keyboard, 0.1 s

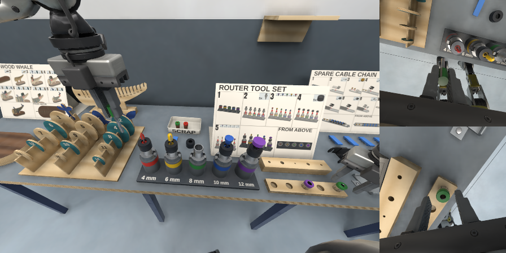R 502 404 185, 0 100 1, 64 0 -77, 42. L -187 176 254, 0 100 0, 100 0 -6, 15. Base. Camera 463, 0 66 75, 100 0 0

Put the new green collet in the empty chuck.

R> f3 L> x15
